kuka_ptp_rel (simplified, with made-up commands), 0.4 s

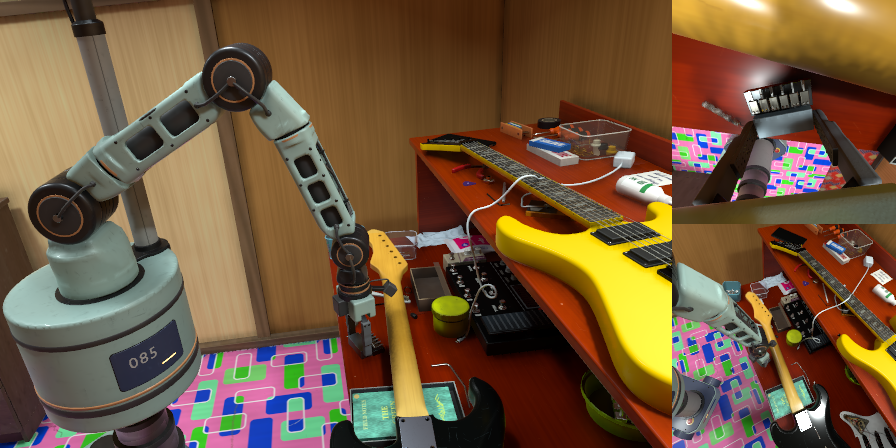R joints -40 54 -1 106 2 20 152, 432 326 20, 0 0 -100, 91 -42 0, 64. Torso joints 179. Camera 1032 -351 704, -62 67 -41, 76 65 -10

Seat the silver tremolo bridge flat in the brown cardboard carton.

PTP_REL {A1 -2.16, A2 -8.02, A3 -1.99, A4 5.71, A5 4.37, A6 0.55, A7 1.16}
GRIP(53.5)
